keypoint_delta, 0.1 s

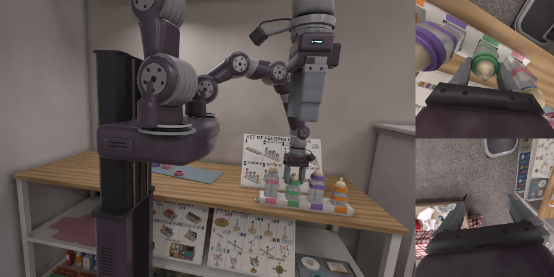R 167 15 404, 0 100 0, 18 0 98, 94. L 404 342 960, 1 100 1, -100 1 -8, 56. Base. Camera 455, 1 17 98, 100 -5 0

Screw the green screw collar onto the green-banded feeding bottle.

R500500500500500500500500500 L499502500515499530486500469 B500500500
